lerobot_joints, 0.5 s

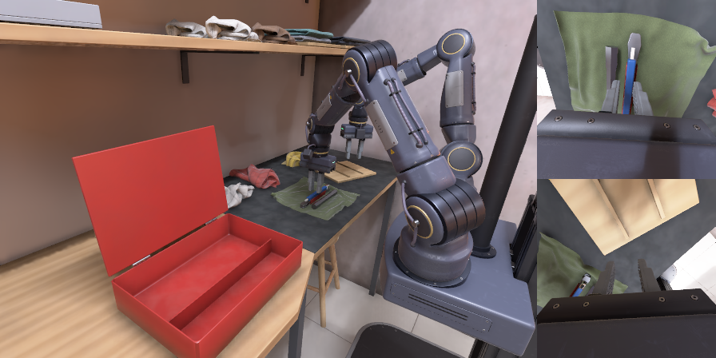R joints -9 14 -18 107 -18 58 52, 407 -292 116, 0 0 -100, -77 -64 0, 34. L joints -35 48 -2 90 -18 55 132, 446 -41 53, 0 0 -100, 100 -6 0, 20. Torso joints 441. Base. Camera 57 845 471, 51 -77 -38, -83 -56 2
{"right_j1.pos": -9.4, "right_j2.pos": 14.0, "right_j3.pos": -17.5, "right_j4.pos": 107.1, "right_j5.pos": -18.5, "right_j6.pos": 58.2, "right_j7.pos": 52.4, "right_grip.pos": 31, "left_j1.pos": -35.4, "left_j2.pos": 47.8, "left_j3.pos": -2.4, "left_j4.pos": 89.6, "left_j5.pos": -18.2, "left_j6.pos": 55.3, "left_j7.pos": 132.3, "left_grip.pos": 18, "t1.pos": 440.6, "forward.pos": 0.0, "left.pos": 0.0, "turn_left.pos": 0.0}

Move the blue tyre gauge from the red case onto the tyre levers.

{"right_j1.pos": -9.3, "right_j2.pos": 14.0, "right_j3.pos": -17.5, "right_j4.pos": 107.1, "right_j5.pos": -18.5, "right_j6.pos": 58.2, "right_j7.pos": 52.4, "right_grip.pos": 31, "left_j1.pos": -38.4, "left_j2.pos": 49.2, "left_j3.pos": -2.1, "left_j4.pos": 88.0, "left_j5.pos": -17.4, "left_j6.pos": 56.5, "left_j7.pos": 134.8, "left_grip.pos": 57, "t1.pos": 440.6, "forward.pos": 0.0, "left.pos": -0.2, "turn_left.pos": 0.0}
